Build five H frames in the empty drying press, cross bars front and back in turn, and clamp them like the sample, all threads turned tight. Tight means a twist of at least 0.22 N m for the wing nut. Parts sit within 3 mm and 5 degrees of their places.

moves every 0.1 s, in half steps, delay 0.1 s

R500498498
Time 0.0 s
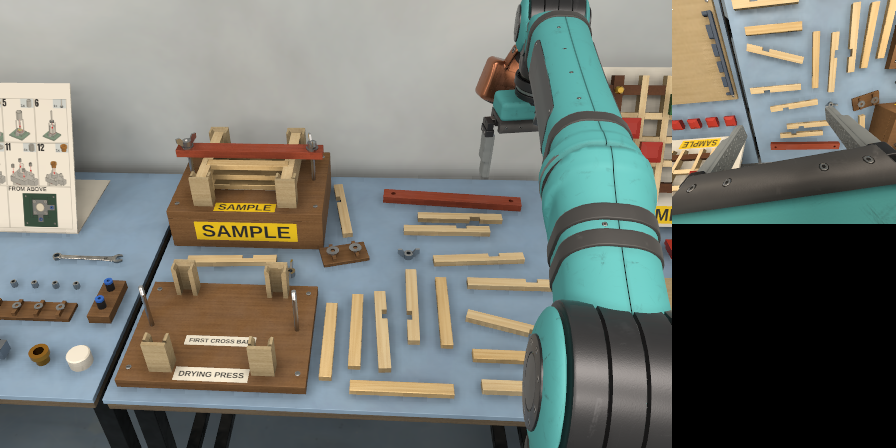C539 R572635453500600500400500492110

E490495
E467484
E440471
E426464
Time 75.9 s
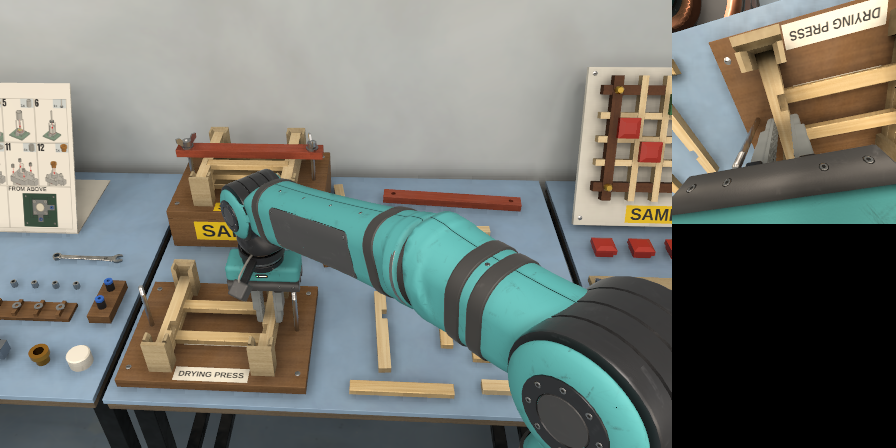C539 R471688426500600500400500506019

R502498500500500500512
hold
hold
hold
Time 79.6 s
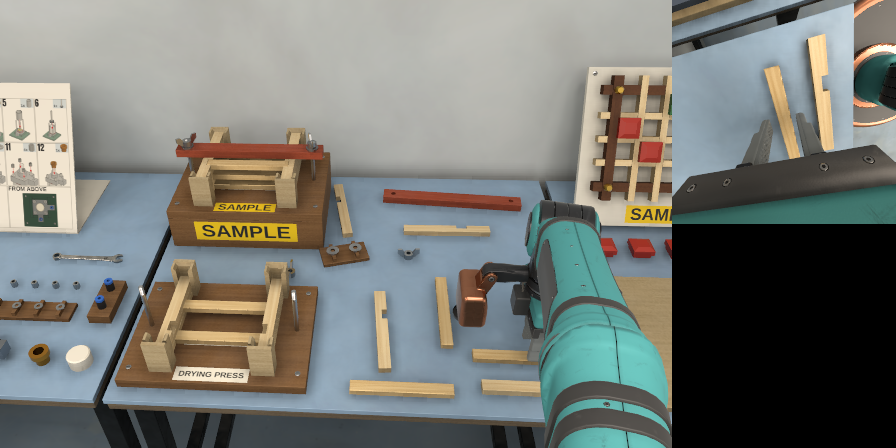C539 R576693412500600500493500400034

R500524498
R500514498
hold
hold
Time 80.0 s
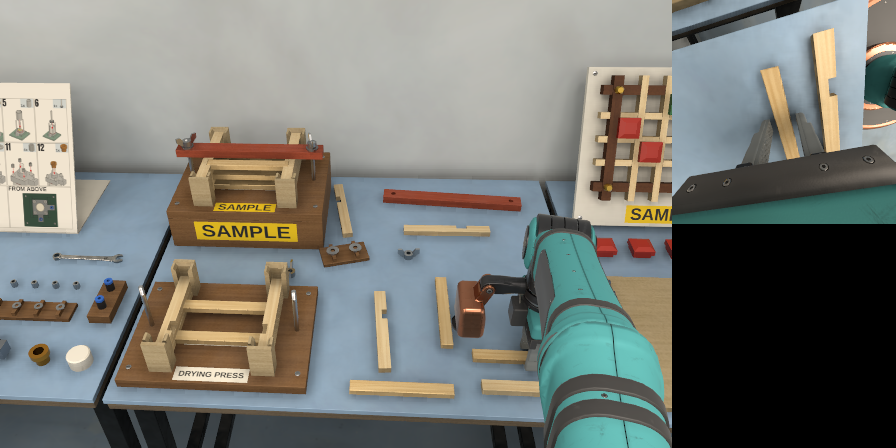C539 R576698412500600500493500400034

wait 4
R498498498
hold
hold
hold
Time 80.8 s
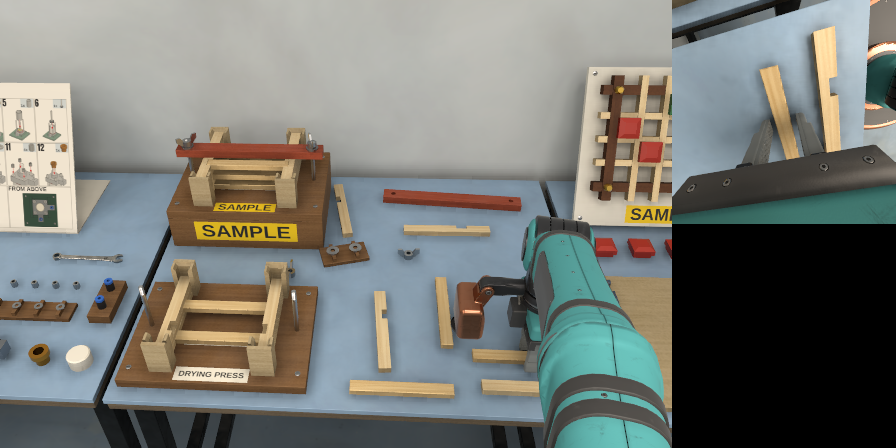C539 R575698412500600500493500400034

R500498498500500500477
hold
hold
hold
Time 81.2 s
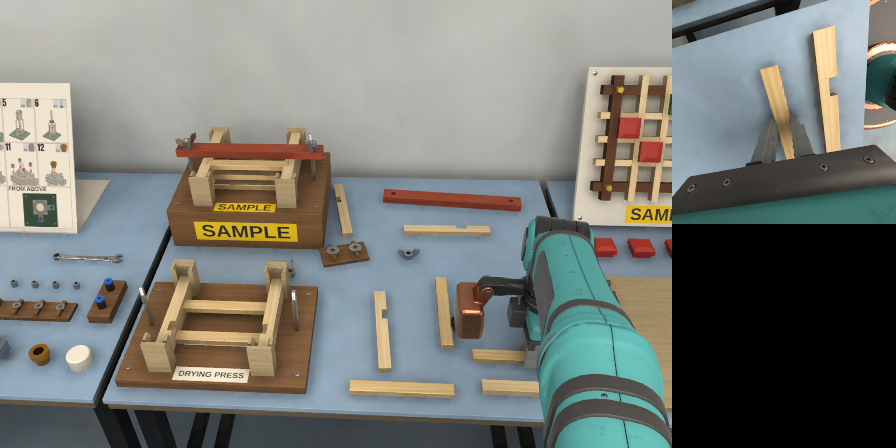C539 R575698412500600500493500400019

R498494500
R492468499
R478438500
R442416502
R402410505
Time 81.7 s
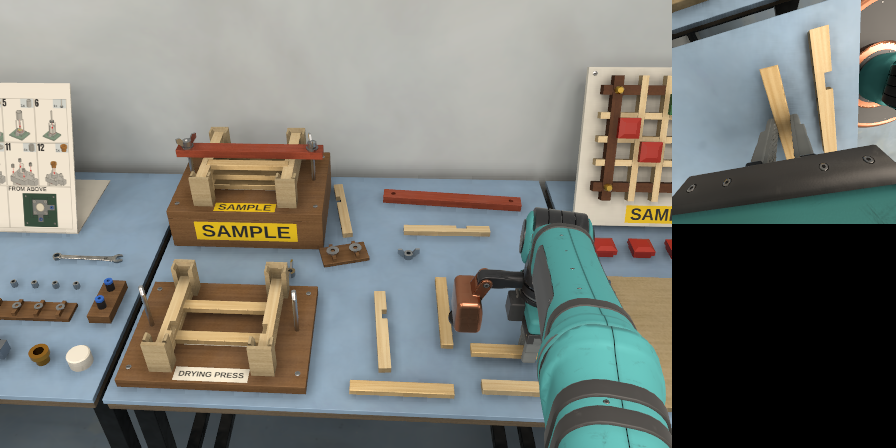C539 R573693412500600500493500400019

R366414508
R348420507
R336430508
R332436508
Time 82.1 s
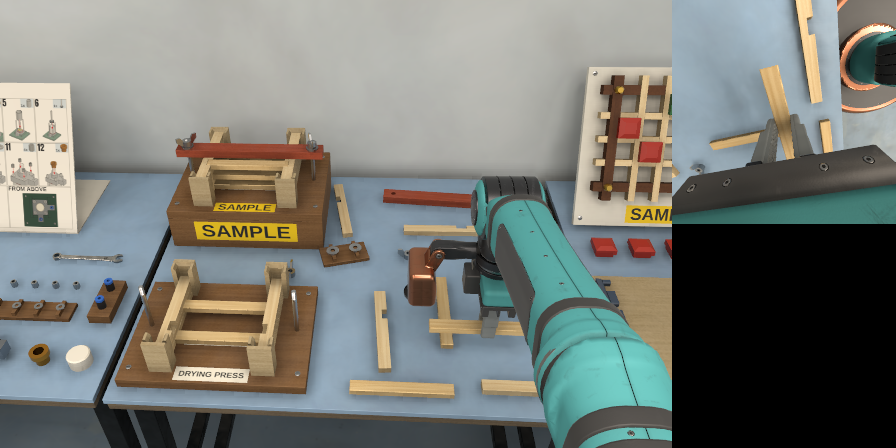C539 R554680413501600500493500400019

R328442508
R326448509
R324454509
R322458509500498502500
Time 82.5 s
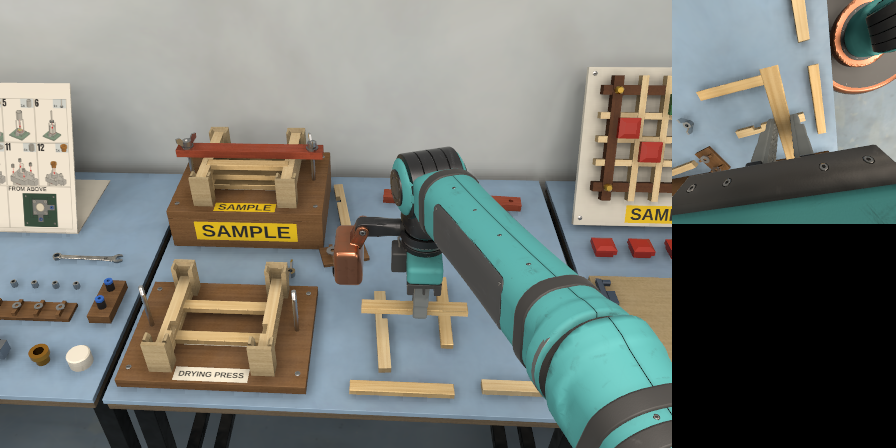C539 R527671415501600500493500400019

R322464507
R320470509
R320478508
R320486510
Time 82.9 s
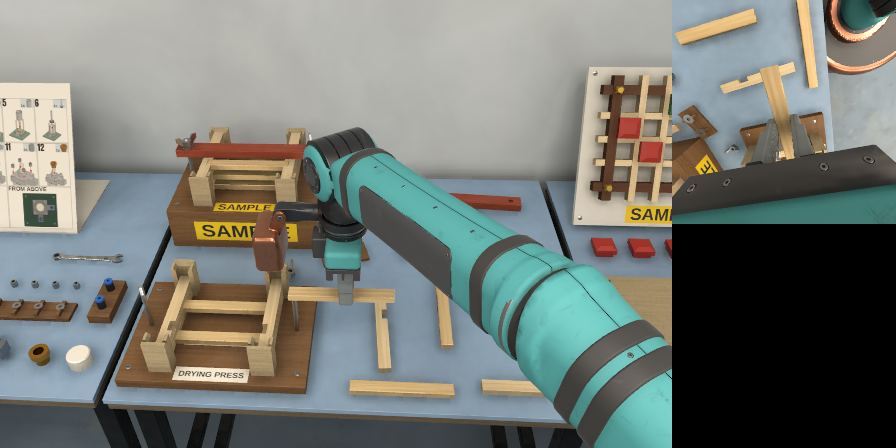C539 R499665417501600500493500400019

R320500510
R322514509
R330538509
R348560508
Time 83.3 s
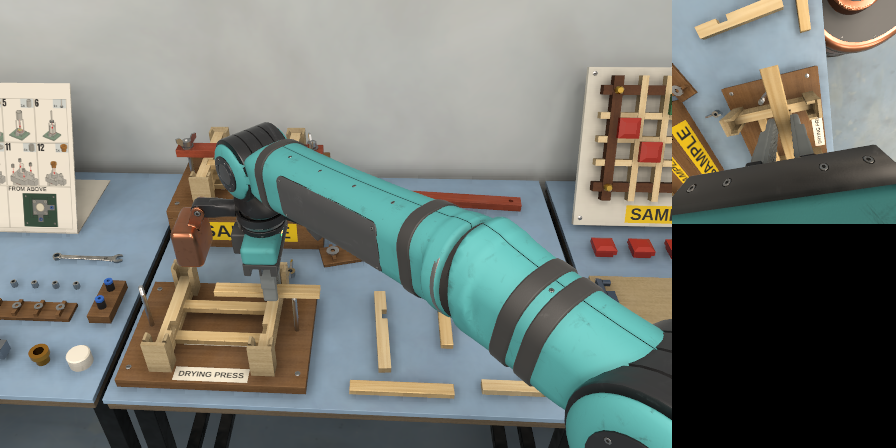C539 R471665418501600500493500400019

R386580503
R426586503
R464566500
hold
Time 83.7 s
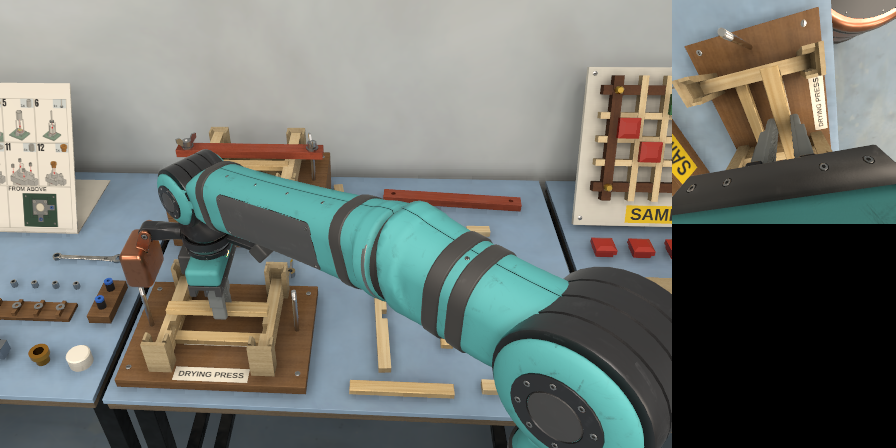C539 R453677419501600500494500400019

R496514498
hold
hold
hold
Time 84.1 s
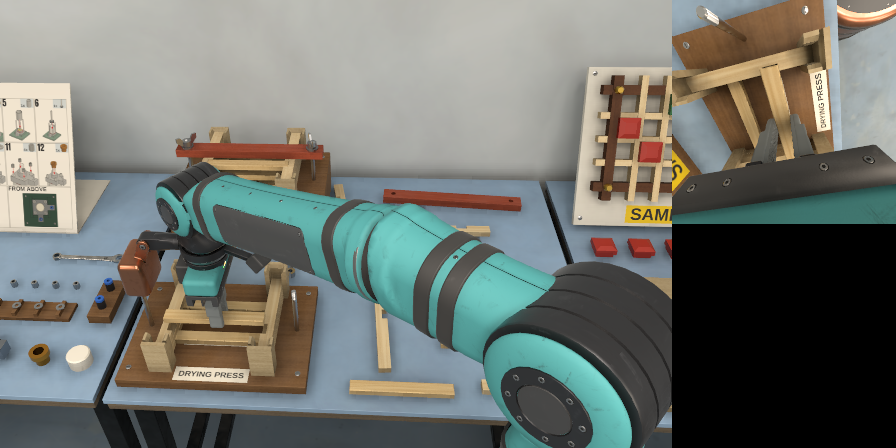C539 R452680419500600500493500400019

hold
hold
R504496500
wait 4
R502514500
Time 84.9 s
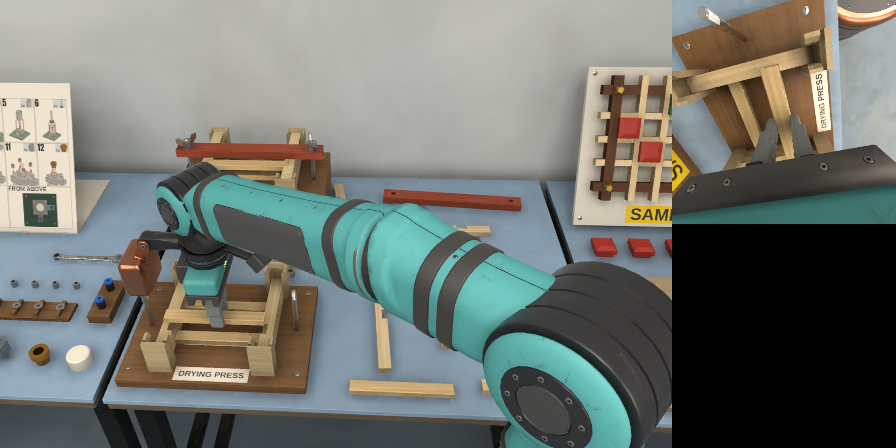C539 R452680419500600500494500400019

R502528500
R502534500
R502528500
R502522500
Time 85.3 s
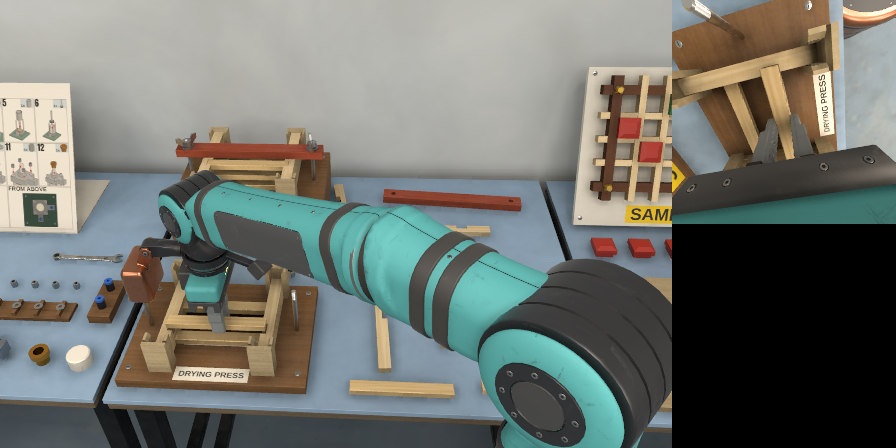C539 R452685420500600500494500400019

R502520498
R502514498
hold
hold
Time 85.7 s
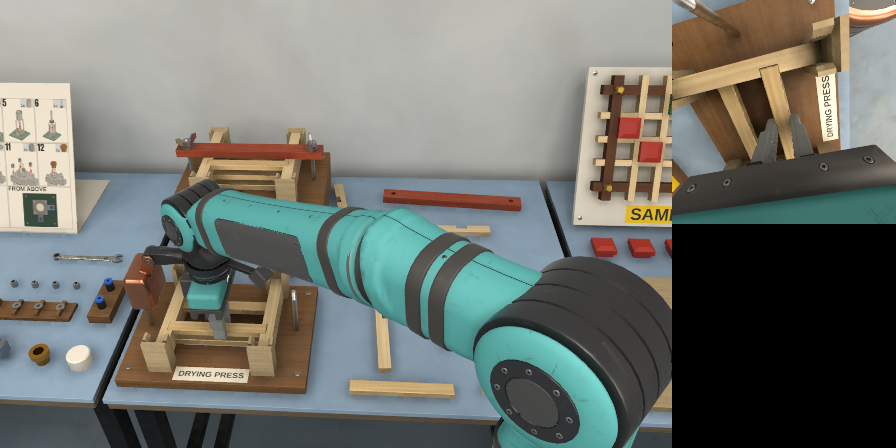C539 R452688420501600500493500400019

hold
R502500498500500502512
hold
hold
hold
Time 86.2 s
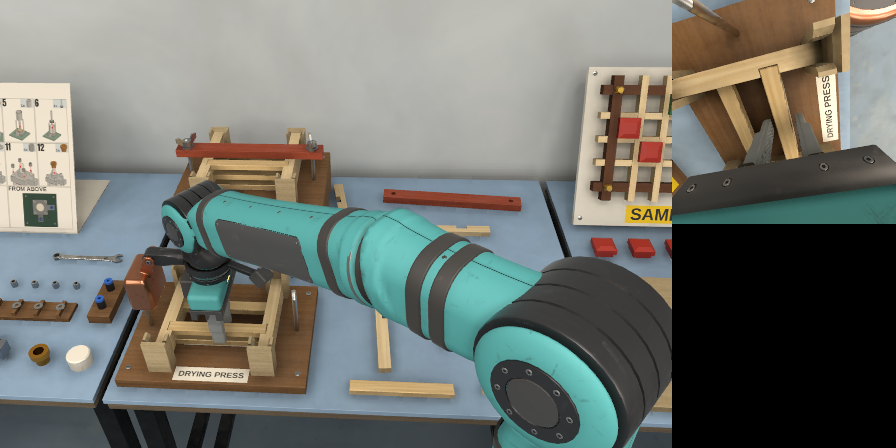C539 R452688420500600500494500400031

R502478500500502500500
R504446500500506500500
R526412500500520500500
R560392502500540500500
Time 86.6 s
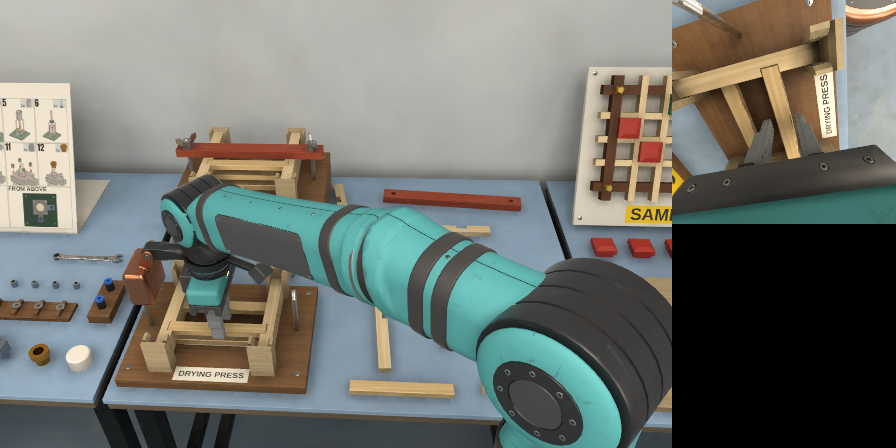C539 R452684420500600500492500400031

R603394506500564500500
R639416509500584500500
R663446512500600500503
R677476511500610500500
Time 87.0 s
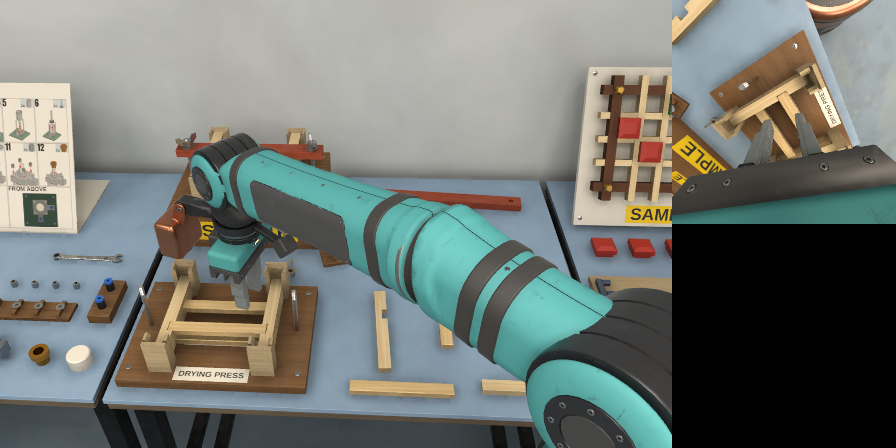C539 R468669421499600500459500409031

R681502511501616497500
R680524512500616497500
R671550511500610497500
R660574510501600498500
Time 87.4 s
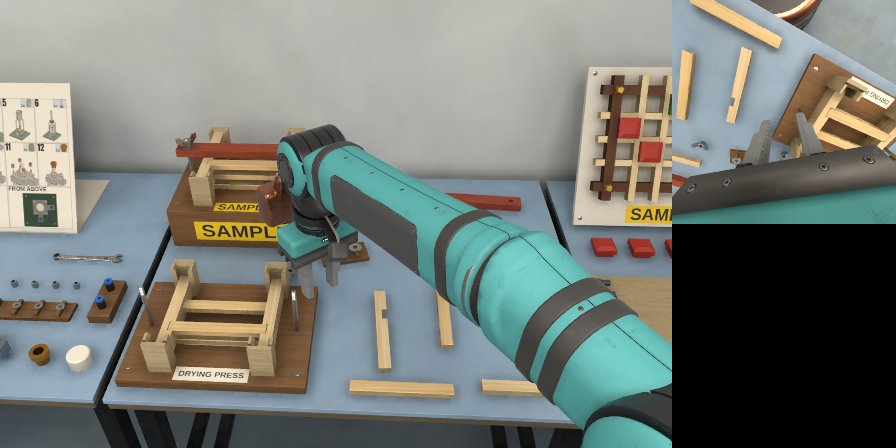C539 R496669423499600500413499450034

R632592508501584498500
R593600505501566498500
R555586502500544498500
R526556501
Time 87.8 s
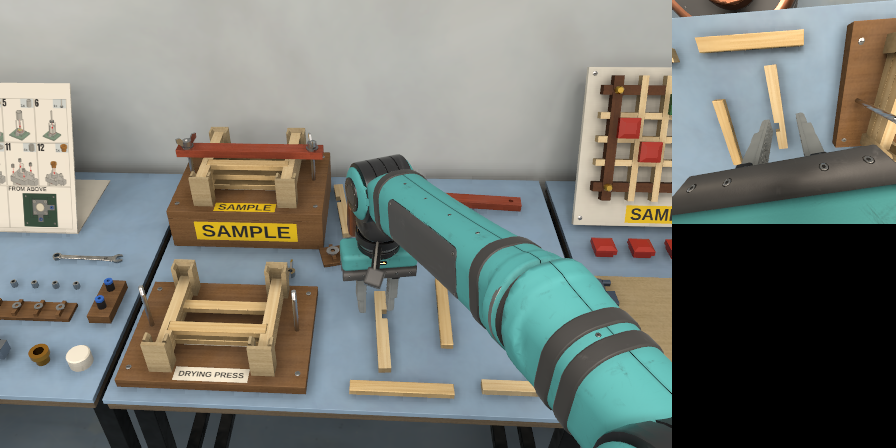C539 R516683425499600500400499494034

hold
hold
hold
hold
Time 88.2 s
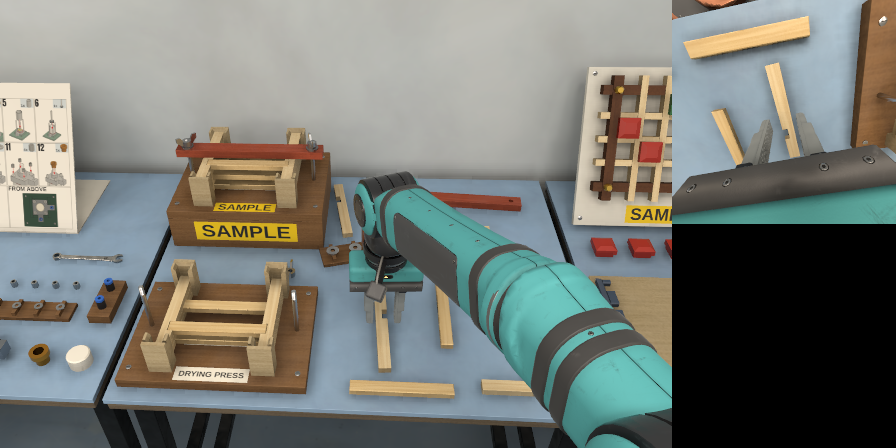C539 R518688425499600500400499500034

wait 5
R498520498
R498538498
R498550498
R500548498
